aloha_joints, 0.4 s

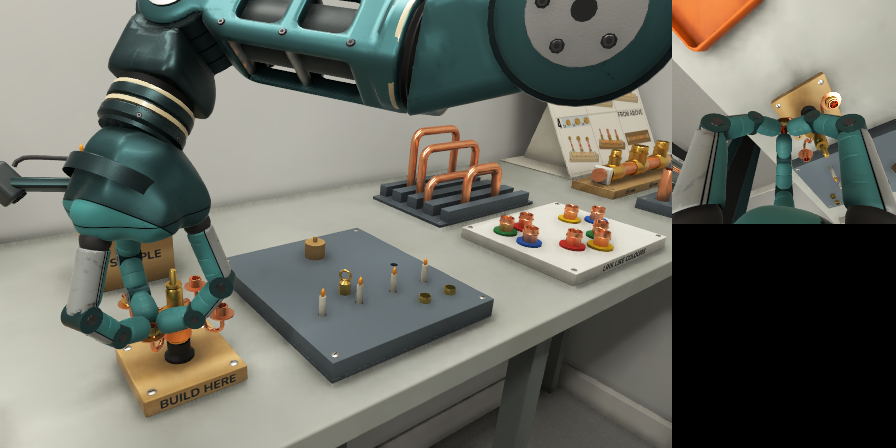R joints -15 27 69 40 -94 94, 495 187 56, 0 0 -100, 26 -97 0, 9, tips 0 -13 136, 11 7 136, -11 6 136. Torso joints 825. Camera 164 362 286, 60 -72 -36, -76 -65 4
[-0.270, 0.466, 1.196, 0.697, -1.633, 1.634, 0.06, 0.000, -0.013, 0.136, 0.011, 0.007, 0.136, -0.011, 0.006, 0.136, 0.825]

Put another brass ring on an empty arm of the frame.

[-0.270, 0.465, 1.196, 0.697, -1.633, 1.634, 0.04, 0.000, -0.012, 0.136, 0.010, 0.006, 0.136, -0.010, 0.005, 0.136, 0.825]
